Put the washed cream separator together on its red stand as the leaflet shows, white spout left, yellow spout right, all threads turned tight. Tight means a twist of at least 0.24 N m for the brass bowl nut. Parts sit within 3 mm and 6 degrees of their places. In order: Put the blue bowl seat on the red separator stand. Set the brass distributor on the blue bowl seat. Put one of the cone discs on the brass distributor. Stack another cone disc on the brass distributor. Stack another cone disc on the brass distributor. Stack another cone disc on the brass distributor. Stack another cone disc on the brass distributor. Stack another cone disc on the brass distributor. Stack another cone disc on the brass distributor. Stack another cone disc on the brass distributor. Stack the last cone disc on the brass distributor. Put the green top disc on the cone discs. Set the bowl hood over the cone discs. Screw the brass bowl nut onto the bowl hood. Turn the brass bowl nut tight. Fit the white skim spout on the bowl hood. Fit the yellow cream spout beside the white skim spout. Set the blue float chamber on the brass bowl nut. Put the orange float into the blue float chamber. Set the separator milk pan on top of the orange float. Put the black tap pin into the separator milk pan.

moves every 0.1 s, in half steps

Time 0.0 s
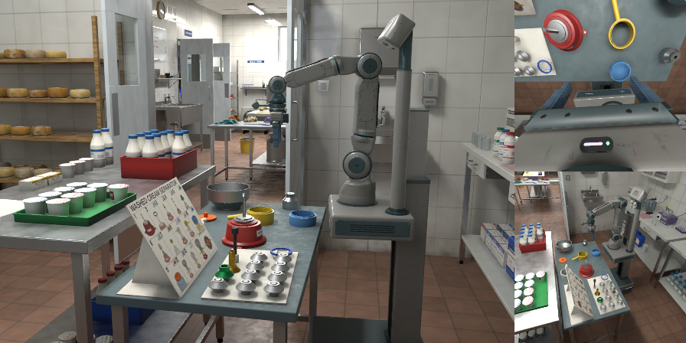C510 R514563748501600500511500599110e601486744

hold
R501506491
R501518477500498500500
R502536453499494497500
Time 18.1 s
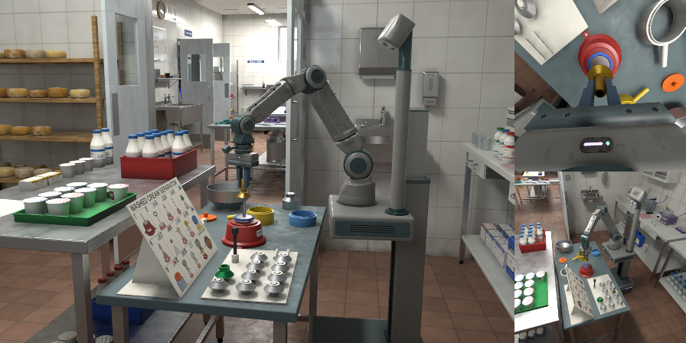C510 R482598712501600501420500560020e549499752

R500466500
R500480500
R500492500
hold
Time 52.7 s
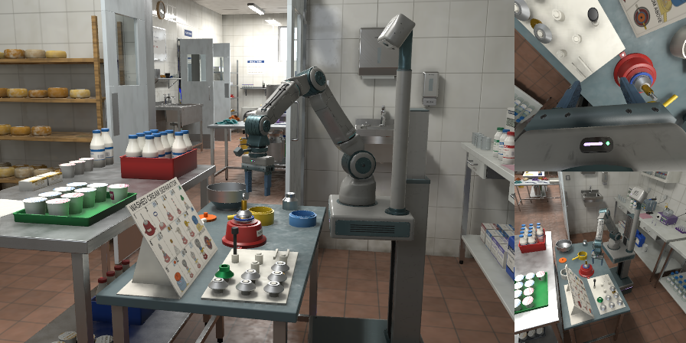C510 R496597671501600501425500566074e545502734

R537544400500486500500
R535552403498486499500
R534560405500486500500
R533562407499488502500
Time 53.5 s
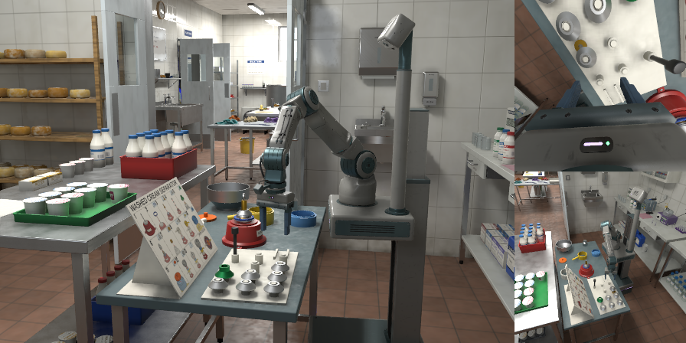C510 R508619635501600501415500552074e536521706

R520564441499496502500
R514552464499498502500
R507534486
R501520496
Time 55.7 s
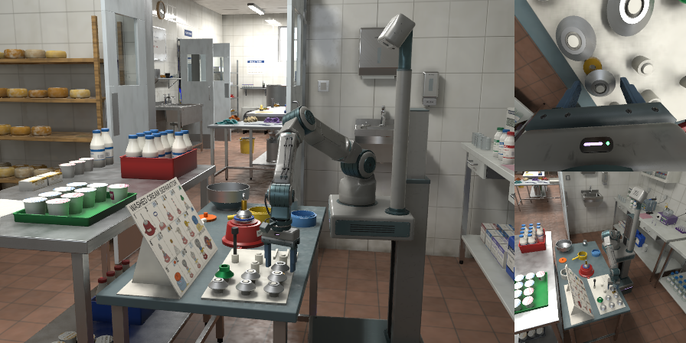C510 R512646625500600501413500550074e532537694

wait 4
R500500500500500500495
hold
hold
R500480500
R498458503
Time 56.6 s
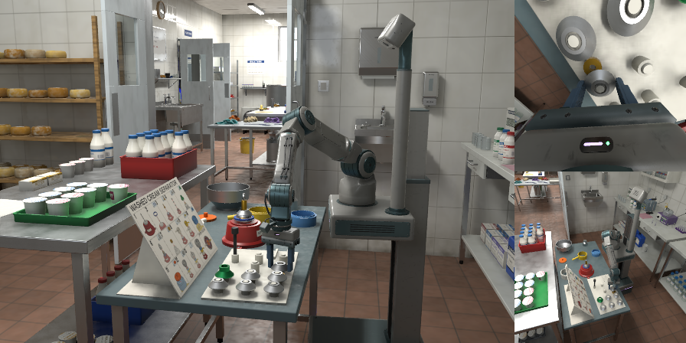C510 R512645625500600501413500550057e532536694

R496438514
R491434532
R480434559
R470438586
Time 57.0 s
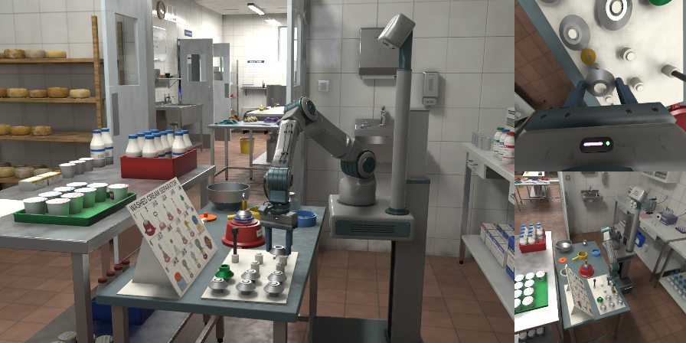C510 R510632630500600501413500549057e534527702

R463446600
R462452605
R461456606
R463456607
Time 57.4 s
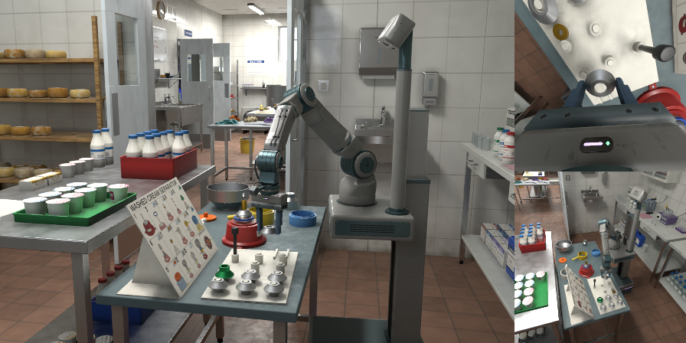C510 R503623648500600501413500550057e535515718

R464454606
R462454605
R462454605e518466574
R461456606e521470574
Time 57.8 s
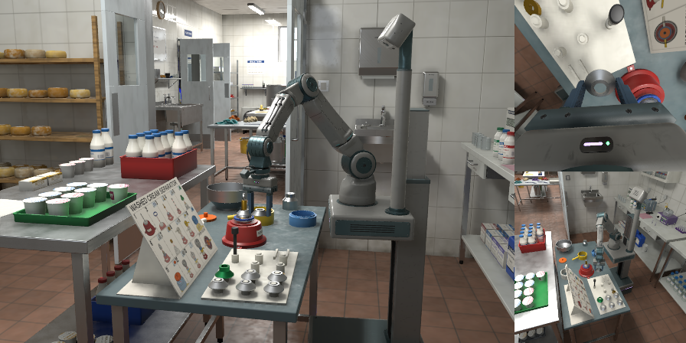C510 R496614669500600500413500550057e539507733

R462456605e525472567
R462456605e530474560
R462456605e530476556
R462460605e528480552
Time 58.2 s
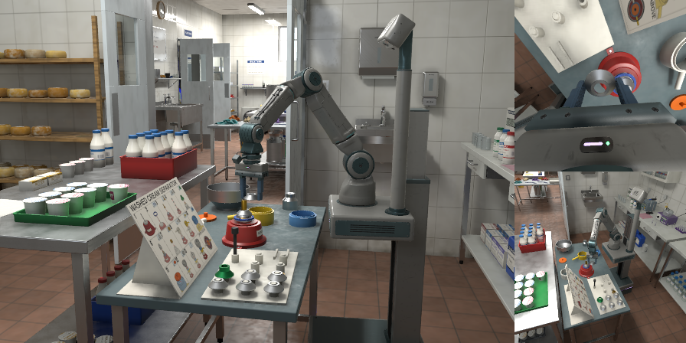C510 R488604693501600500413501550057e544502746

R467476598e518488545
R470494586
R478518560
R487532534502500501500
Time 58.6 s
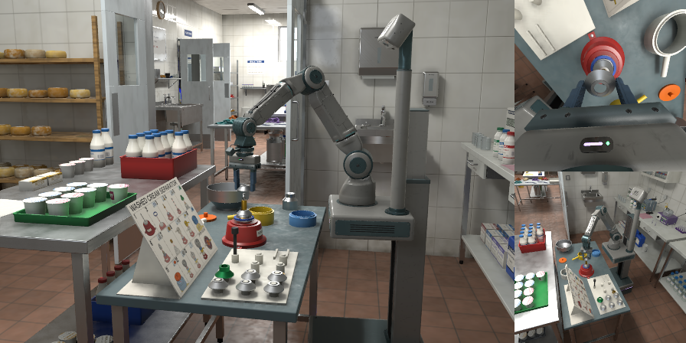C510 R483602710501600500413501550057e547500754

R497532512
R499520504
hold
R500502500
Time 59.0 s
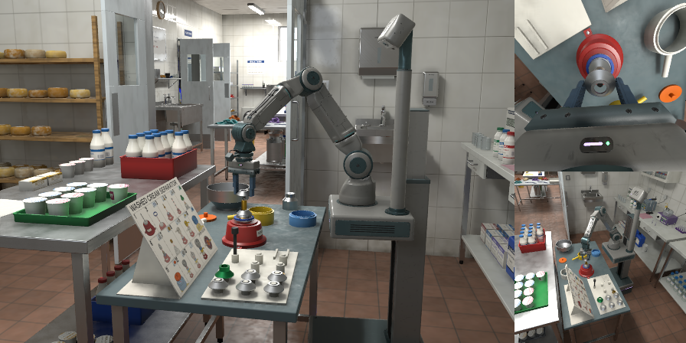C510 R482606712500600501413500550057e545502754

hold
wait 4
R500518500
R500536500501500498500
R500544500
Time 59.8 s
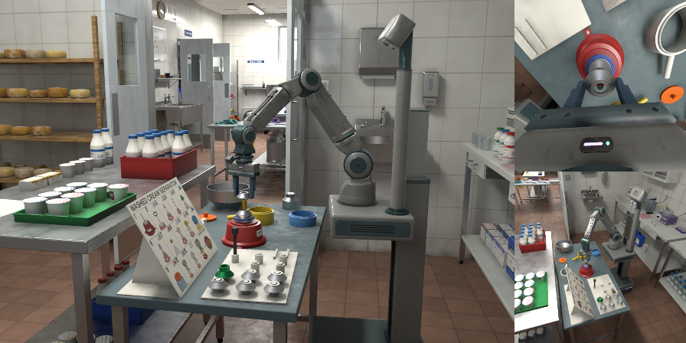C510 R482610712501600501413500550057e543503754

R500538500
R502530501
R500530500
R500536500
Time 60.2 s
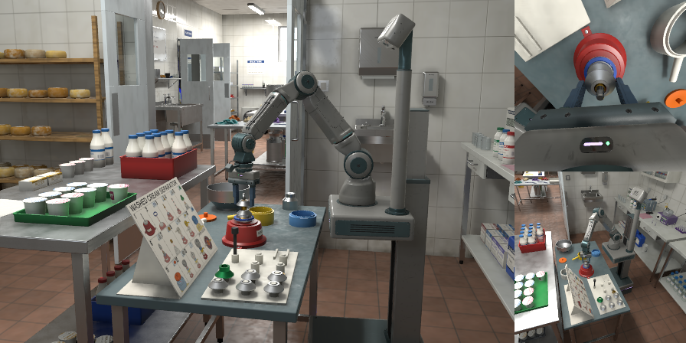C510 R482617712501600501413500550057e539505753

R500542500
R502534501
R500520500
R500508500
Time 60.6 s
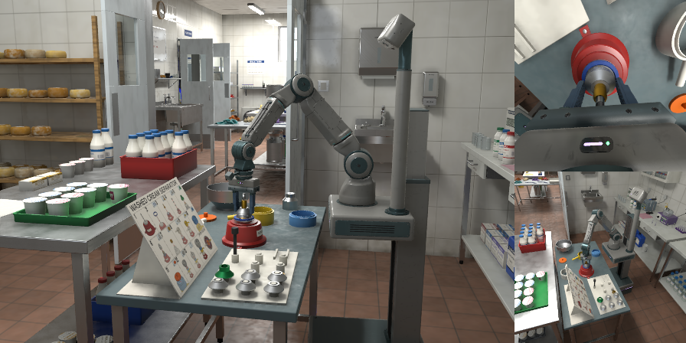C510 R482623712501600501413500550057e536508752

hold
hold
R500500500498500499517
hold
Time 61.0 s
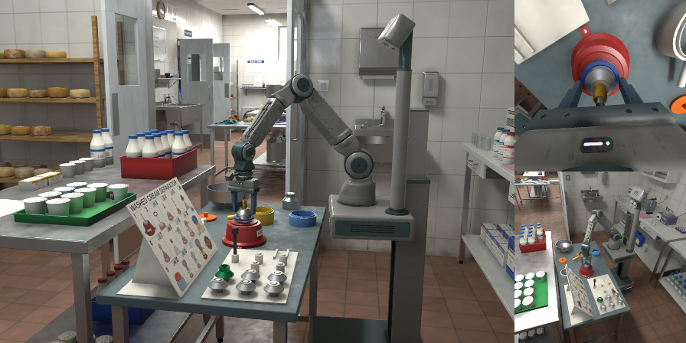C510 R482624712502600501413501549074e536508753

hold
hold
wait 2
R500480500
R500458500
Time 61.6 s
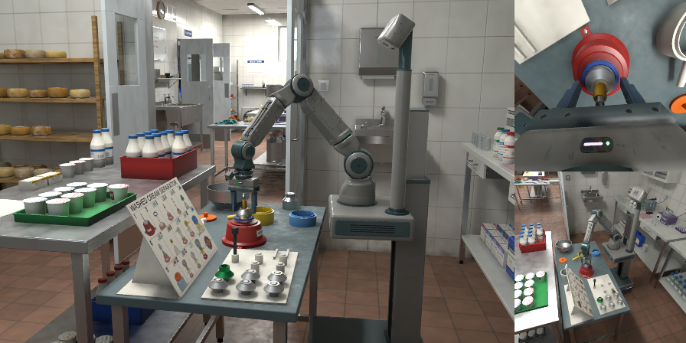C510 R482623712502600501413501549074e536508753

R500444493
R502446482
R504458450500502500500
R506470418500506500500
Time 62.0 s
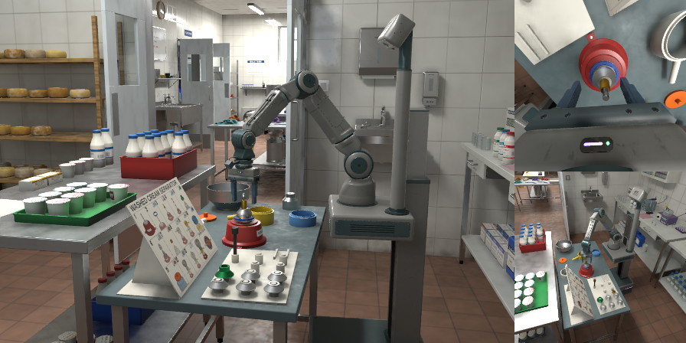C510 R483612706501600500414501550074e541504752

R508490393500510500500
R508502386500512500500
R510506382500512500500e472528436
R510506382500514500500e473532435
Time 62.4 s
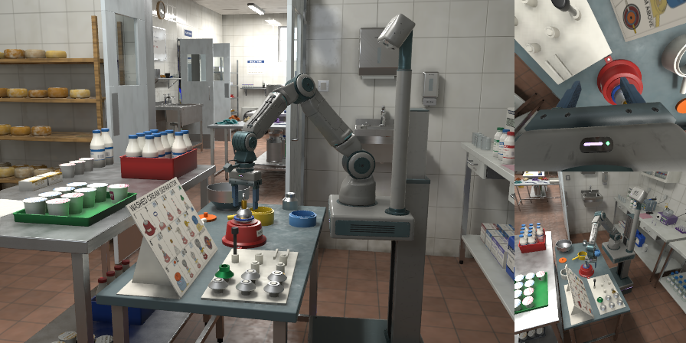C510 R484612683502600501418501557074e536508740

R510506380499514502500e477534430
R509506381499514502500
R510506380499514502500
R509508381500514500500
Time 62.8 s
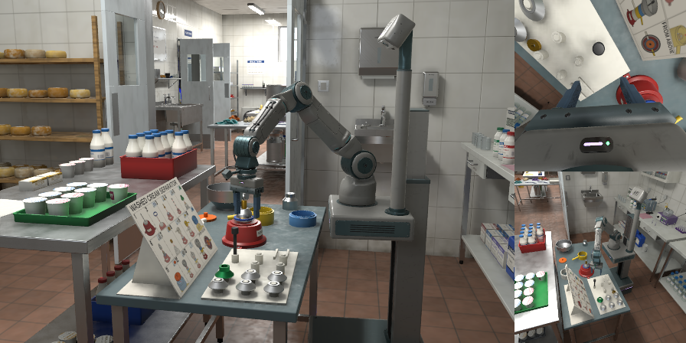C510 R485613662501600501423500564074e532515725

R509508381500514500500
R509506381499514502500
R509506381499514502500
R510510380499514502500
